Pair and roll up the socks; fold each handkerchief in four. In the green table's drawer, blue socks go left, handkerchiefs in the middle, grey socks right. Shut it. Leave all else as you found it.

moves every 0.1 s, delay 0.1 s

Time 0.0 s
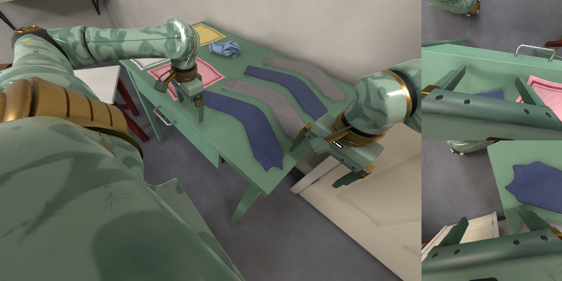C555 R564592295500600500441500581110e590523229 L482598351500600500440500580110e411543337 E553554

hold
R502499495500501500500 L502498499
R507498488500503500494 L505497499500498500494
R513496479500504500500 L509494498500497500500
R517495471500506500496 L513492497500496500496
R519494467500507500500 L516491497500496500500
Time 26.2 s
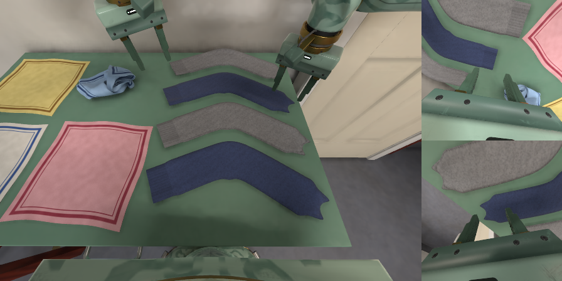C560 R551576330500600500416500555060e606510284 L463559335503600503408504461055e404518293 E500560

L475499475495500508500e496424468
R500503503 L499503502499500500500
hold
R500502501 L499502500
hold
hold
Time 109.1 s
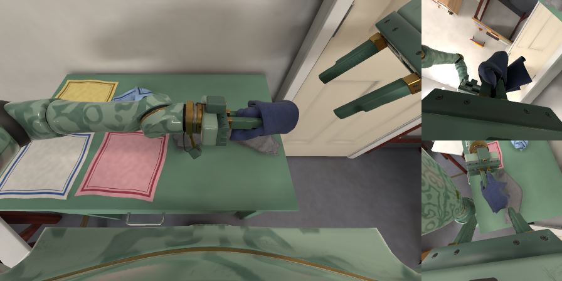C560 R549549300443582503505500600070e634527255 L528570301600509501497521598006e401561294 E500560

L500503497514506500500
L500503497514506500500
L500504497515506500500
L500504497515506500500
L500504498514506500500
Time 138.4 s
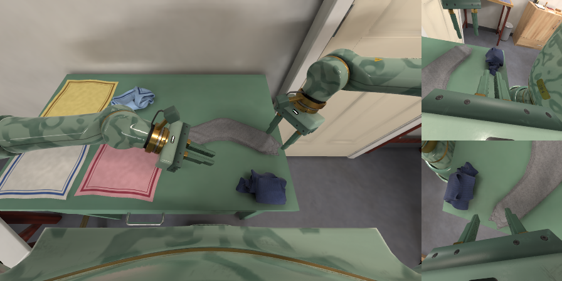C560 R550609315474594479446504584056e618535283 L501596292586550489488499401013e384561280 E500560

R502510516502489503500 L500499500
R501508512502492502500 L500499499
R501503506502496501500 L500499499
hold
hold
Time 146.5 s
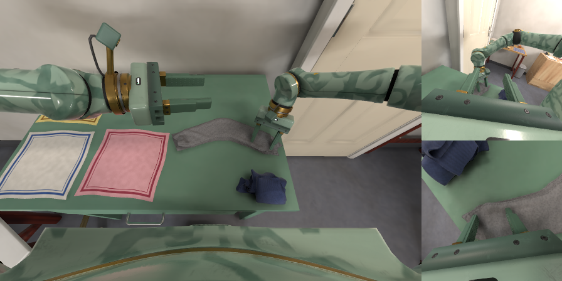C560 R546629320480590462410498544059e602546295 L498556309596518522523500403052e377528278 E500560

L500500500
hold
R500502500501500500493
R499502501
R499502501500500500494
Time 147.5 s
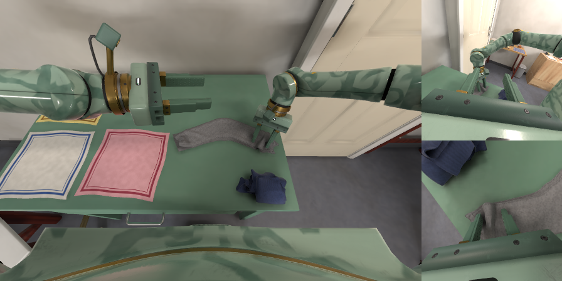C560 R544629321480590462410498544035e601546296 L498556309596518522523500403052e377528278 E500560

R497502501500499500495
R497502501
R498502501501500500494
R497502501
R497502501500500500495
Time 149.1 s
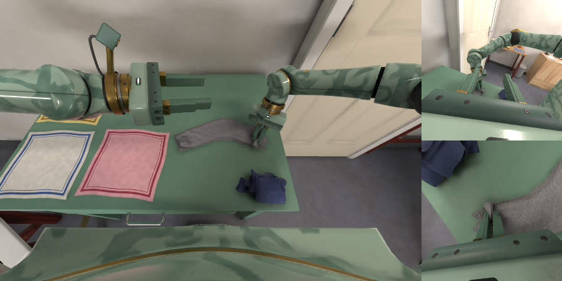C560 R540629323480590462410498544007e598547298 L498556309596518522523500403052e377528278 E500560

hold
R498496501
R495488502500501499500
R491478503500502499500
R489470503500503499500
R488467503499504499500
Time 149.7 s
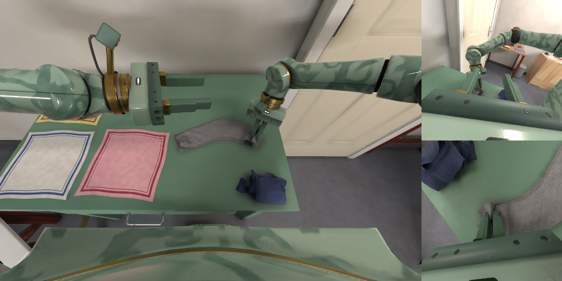C560 R537620324480591463411499546007e597542299 L498556309596518522523500403052e377528278 E500560

R487467502499505499500
R486467501500507500500 L500499500
R487468501500509500500 L500499500
R487467501500509500500 L500499500
R487468500500509500500 L500499501
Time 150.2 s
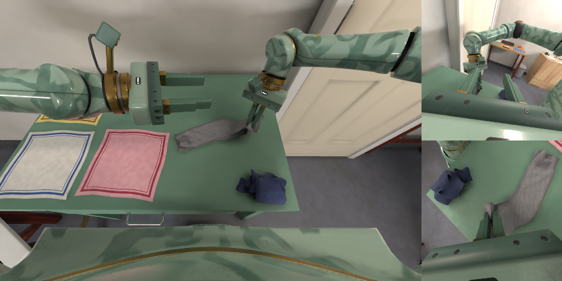C560 R530603325476591466418500558007e597534299 L498555309596518522523500403052e377528278 E500560

R489468500500509500500e502484498 L500498501500501500500
R491468500500510500500e503483497 L501498501500501499500
R492469499500512500500e506485495 L501497501500503498500
R493469497499514500500 L501498501500504498500
R494468495500515500500 L501498501501504498500
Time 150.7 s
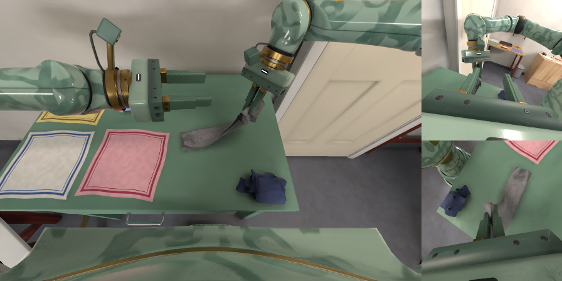C560 R525585325469591471433500574007e600526297 L498555310597516518518499402052e377535278 E500560

R494469493500515501500 L502498501501504498500
R495470491500515501500 L502498501501504497500
R495470491500515500500 L502498502500505497500
R496471491500515500500 L502497501500505497500
R497472490499515500500 L503497500500504497500
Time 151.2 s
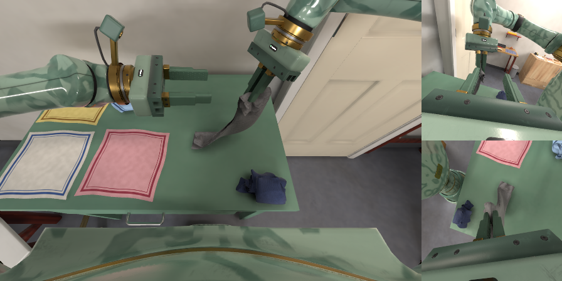C560 R522569320462591482456500590007e605520292 L499554311599512510510499400052e378548277 E500560

R498473490499515500500 L503497500501504498500
R499475490500515500500 L503497500501504498500
R499475489500515500500 L504498499500503498500
R500475488500515500500e508485488 L504498499500503498500
R500476488500515500500 L504497499500504498500
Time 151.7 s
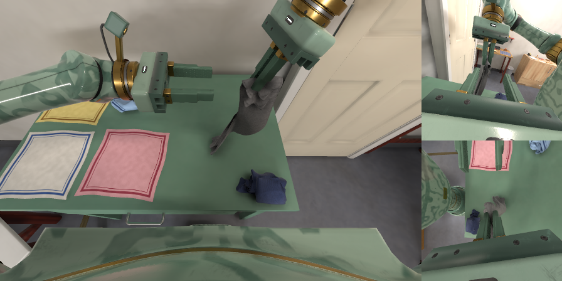C560 R522556315458591493483500599007e609513287 L501553311600508503503500400052e380553279 E500560

R500478487500514500500 L505498499500504498500
R501483489500511500500 L504499499e505511503
R501488492500508500500 L503498499500502499500e504509502
R501493496
R500497498500501500500
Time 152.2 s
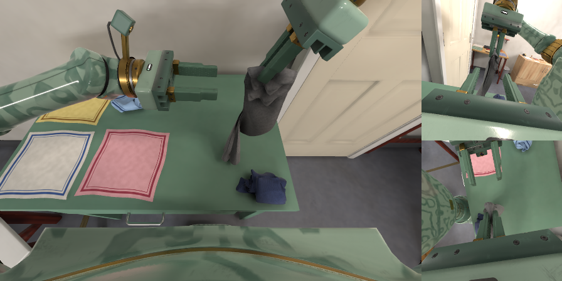C560 R522547310458591501501500600007e612509283 L503552310600506498498500400052e383558280 E500560

hold
hold
hold
L506500500500500499500
L513501500500500498500
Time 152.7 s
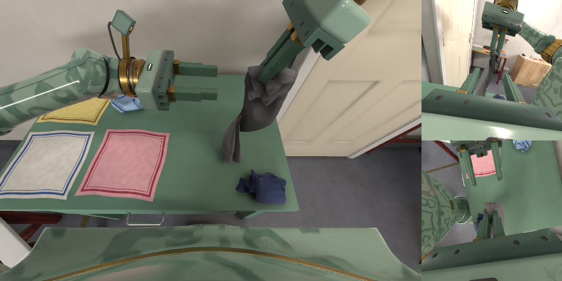C560 R522547310458591501501500600007e612509283 L504552311600505498498500400052e384558281 E500560

L520501499500500498500
L524501499500500497500
L524500499500500497500
L524500499
L523499499500499499500
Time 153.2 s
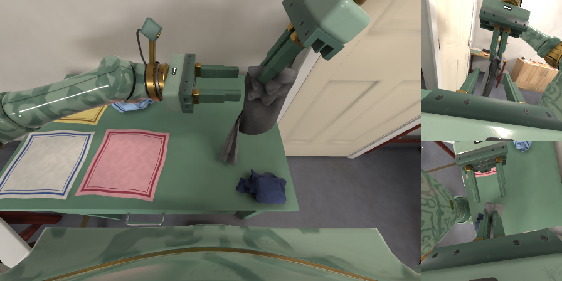C560 R522547310458591501501500600007e612509283 L516552310600501497497500400052e393560288 E500560

L522500499
L521500499
L521500499500500500500
L520499499
L519499499
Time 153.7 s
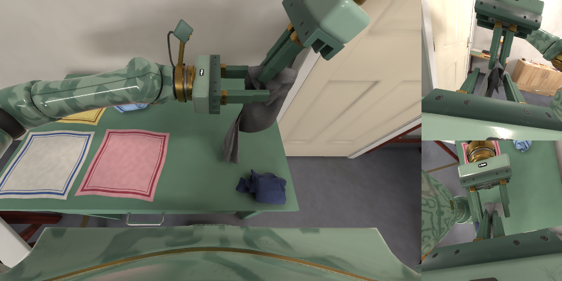C560 R522547310458591501501500600007e612509283 L528552310600500498498500400052e402558296 E500560

L515500498
L510500499
L505499500
hold
L500500499
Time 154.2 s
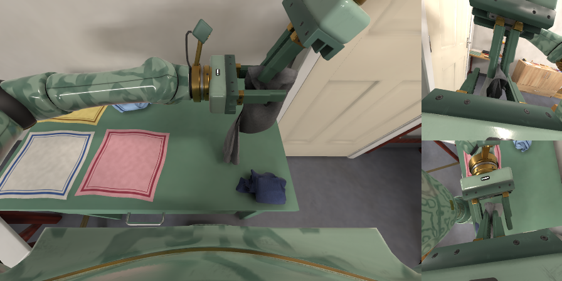C560 R522547310458591501501500600007e612509283 L533552310600500498498500400052e406556298 E500560

hold
R500500500500501500500
hold
L500499499500500500478
R500499499
hold
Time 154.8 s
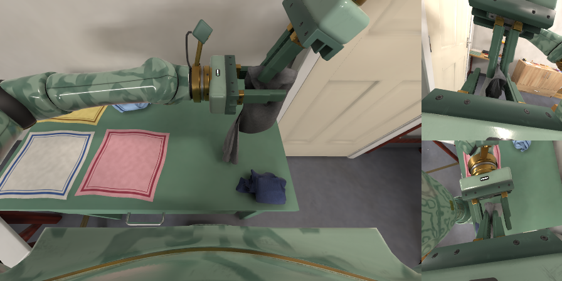C560 R522547310458591501502500600007e612509283 L533553310600500498498500400030e406555299 E500560

L500500500
L500500500500500500470
hold
L499499501
hold
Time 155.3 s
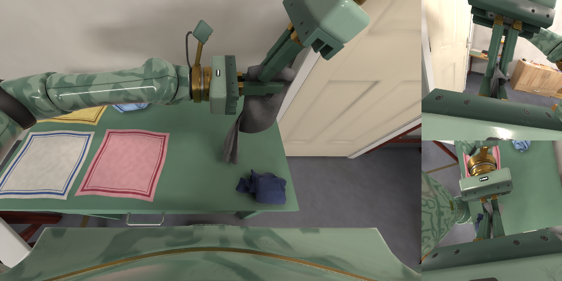C560 R522547310458591501502499600007e612509283 L533553310600500498498500400007e406555299 E500560

hold
hold
hold
hold
R500500498499499500506
hold
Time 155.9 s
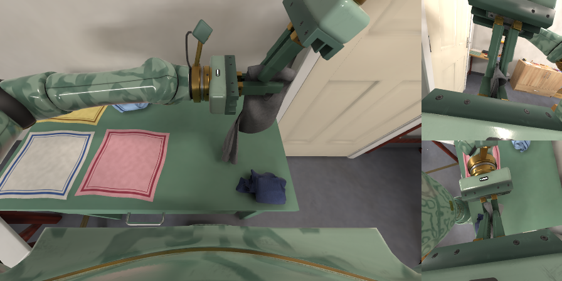C560 R522547310458591501502499600007e612509283 L533553310600500498498500400007e406555299 E500560

hold
R500499498
hold
hold
R500499499500500500517
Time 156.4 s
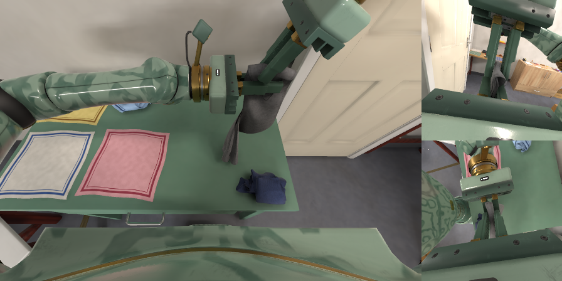C560 R522547310457590501501500600013e612509283 L533553310600500498498500400007e406555299 E500560

R501497499
R503494499500500500506
R507486499
R511480499500500500505
R515481499
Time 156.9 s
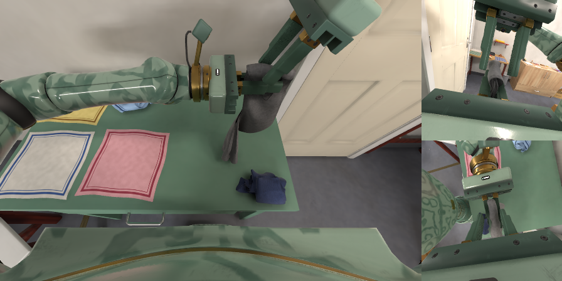C560 R524543310457590501501500600041e613508280 L532553310600500498498499400007e406556298 E500560

R517487499500501501509
R518495499500501503500
R520501499500501505508
R523507499500501506500
R525511499500501506508
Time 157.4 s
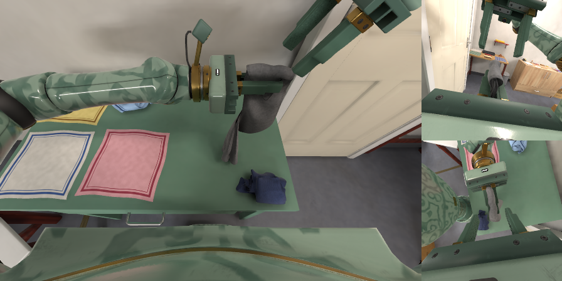C560 R534539309452588501503500600058e622513272 L532553310600500498498499400007e406556298 E500560

R528516499500501506500
R529519499500501506504
R526519499500501505500
R519516498500501503500
R510509499
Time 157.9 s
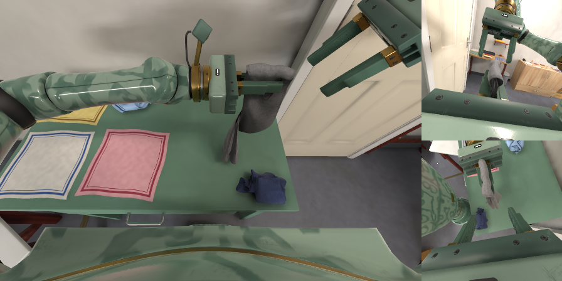C560 R548548309443582503505500600070e631524260 L532553310600501498498499400007e406555299 E500560

hold
R500500500500500500500
hold
R500499499 L500500499502500500500
L500500500510499500500
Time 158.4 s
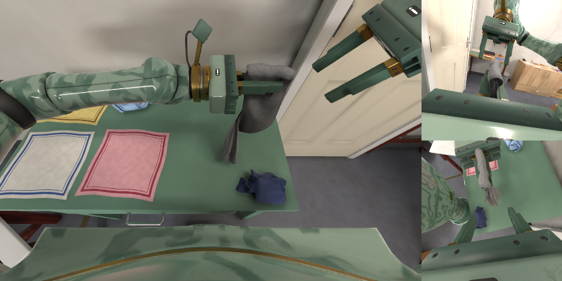C560 R550550309442582503505500600070e632524259 L533553310600500498498500400007e406556298 E500560

L500501500518497500500
L500501500522497500500
L500501500524497500500
L500501500524497500500
L500502500524497501500
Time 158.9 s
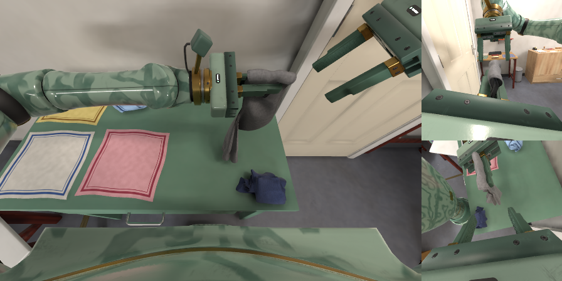C560 R550550309442582503505500600070e632524259 L533554310600500503503539408007e406552299 E500560

L500501500523497501500
L500501500523497501500
L500501500523498502500
L500502500523498502500
L499502500523498502500
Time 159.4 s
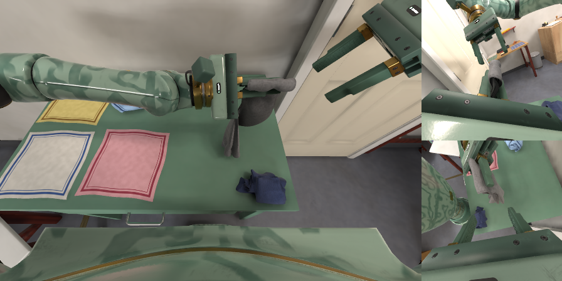C560 R550550309442582503505500600070e632524259 L533555311600500508505574433007e407541301 E500560

L499501500524499502500
L500501499524500502500
L500502499523500502500
L500501500523500502500
L500501499523500502500
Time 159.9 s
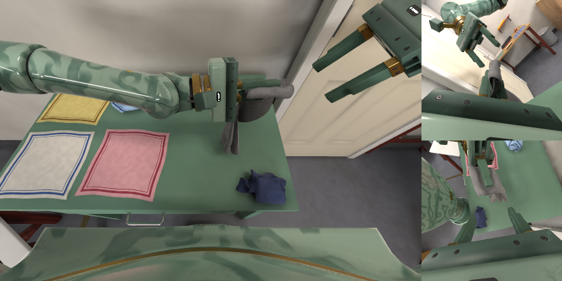C560 R550550309442582503505500600070e632524259 L532556311600500508503596471007e408537302 E500560

L500501499523501502500
L500502499523501502500e502496501
L500502499524501501500
L500501499523502501500
L500501499523502501500
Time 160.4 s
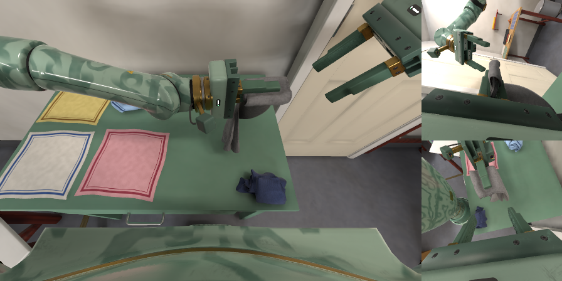C560 R550550309442582503505500600070e632524259 L532557311600499506500599513007e408536302 E500560

L499502499523502501500e500499500
L499502499524502501500
L500501499524502501500
L500502499523502501500
L500502499523502501500
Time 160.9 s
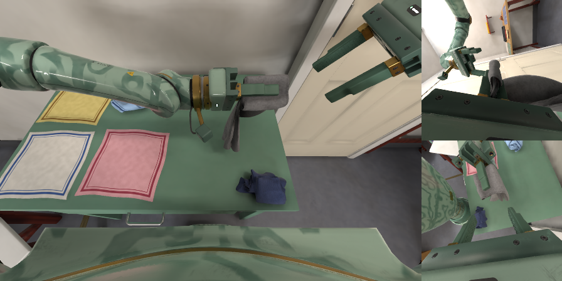C560 R550550309442582503505500600070e632524259 L532558311600500501499584554007e409536303 E500560

L500501499523502500500
L500501499524502500500
L500501499524502500500
L500502499523502500500e502496501
L499502498523502500500
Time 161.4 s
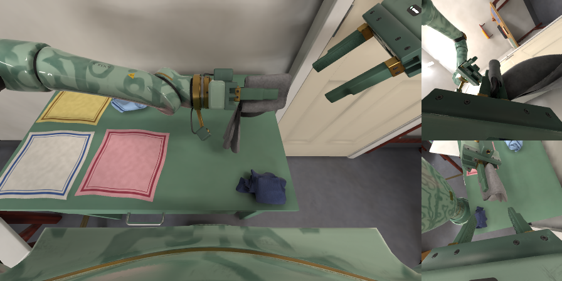C560 R550550309443582503505500600070e632524259 L532559310600500497502554584007e409537303 E500560

L499501498524502499500
L500501499523502499500
L500502500523502499500
L500502499523502499500
L500501499524502498500
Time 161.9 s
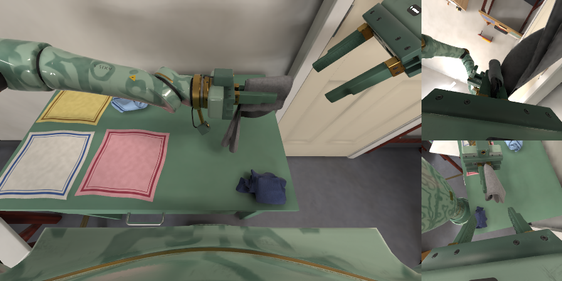C560 R550550309442582503505500600070e632524259 L532560310600501493506513599007e409538303 E500560

L499501499524501498500
L499502499523501498500
L500502499523501498500
L500501500523501498500
L500501500523500498500
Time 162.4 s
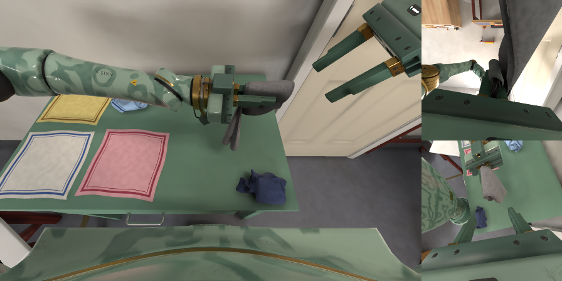C560 R550550309442582503505500600070e632524259 L532561310600501491509469595007e409541302 E500560

L499501500523500498500
L499502499523500497500
L500502499523500497500
L500501499523500498500
L500501500524500498500
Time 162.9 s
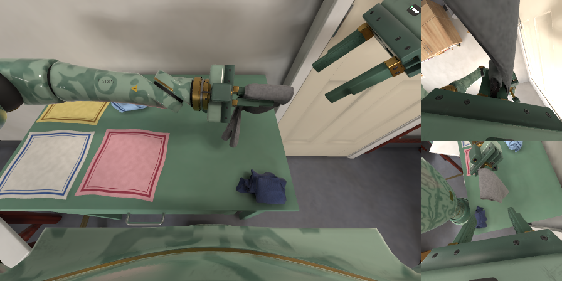C560 R550550309442582503505500600070e632524259 L532562310600501491507432573007e408546301 E500560

L500501499524500498500
L500502499523500498500
L500502500523499498500
L500502500522499498500
L499500500514500498500
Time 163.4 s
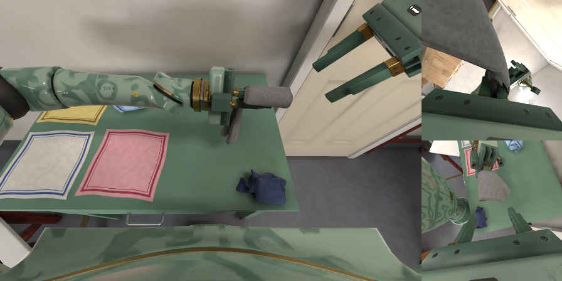C560 R550550309442582503505500600070e632524259 L532563310600501492505409542007e407550301 E500560

hold
hold
L500500499
hold
hold
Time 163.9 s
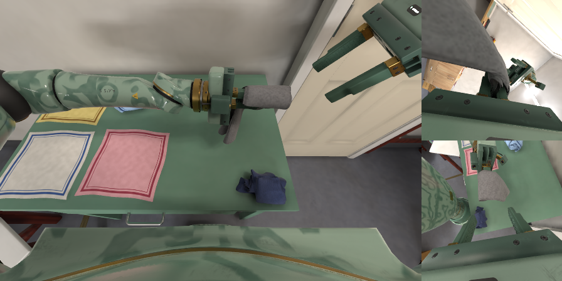C560 R550550309442582503505500600070e632524259 L532563310600501491504406535007e407551300 E500560

hold
hold
hold
hold
hold
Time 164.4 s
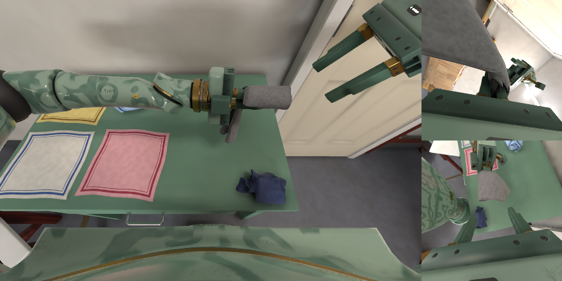C560 R550550309442582503505500600070e632524259 L532563310600501491504406535007e407551300 E500560

hold
hold
hold
hold
hold
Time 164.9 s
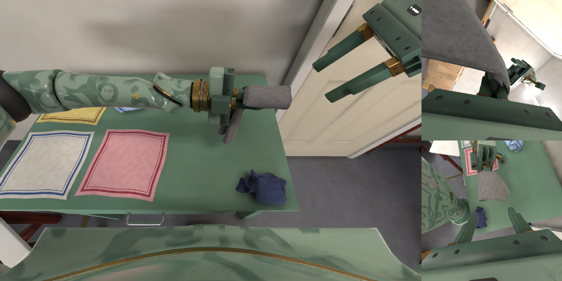C560 R550550309442582503505500600070e632524259 L532563310600501491504406535007e407551300 E500560

hold
hold
hold
hold
hold
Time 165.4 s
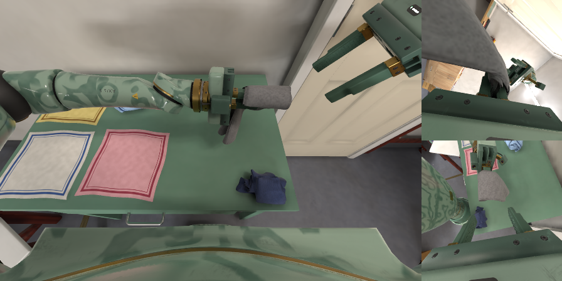C560 R550550309442582503505500600070e632524259 L532563310600501491504406535007e407551300 E500560

hold
hold
hold
hold
hold
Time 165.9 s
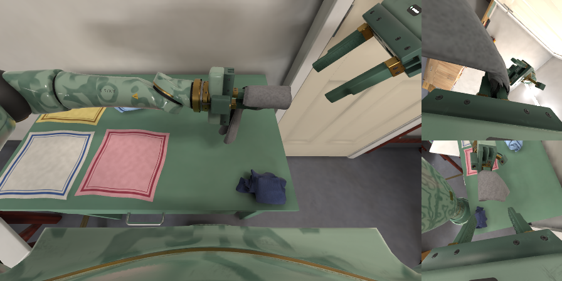C560 R550550309442582503505500600070e632524259 L532563310600501491504406535007e407551300 E500560

hold
hold
hold
hold
hold
L500501499509499503500
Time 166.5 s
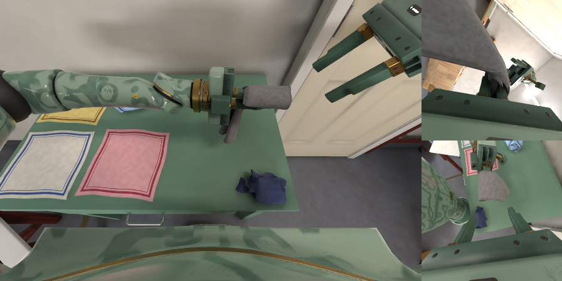C560 R550550309442582503505500600070e632524259 L532563310600501491504406535007e407551300 E500560

L500503499517499506500
L500503500519500507500
L500503500519501507500
L500503500519502506500
L500503499519502506500
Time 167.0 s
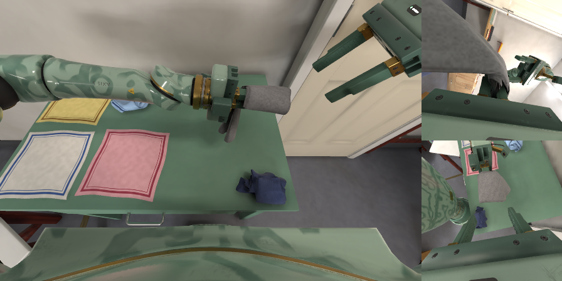C560 R550550309442582503505500600070e632524259 L532565310599514493515401503007e408542302 E500560

L500503499519502506500
L499503499519503505500
L499503500519503504500
L500503500518503504500
L500502500518504503500
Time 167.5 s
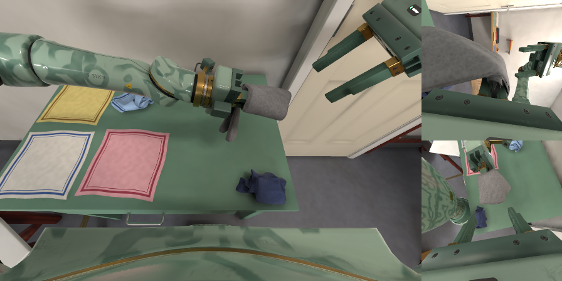C560 R550550309443582503505500600070e632524259 L532567311597525495522408468007e409534303 E500560

L500502500518504502500
L500501500518504501500
L499501499518504500500
L499501499518504499500
L500501500518504498500
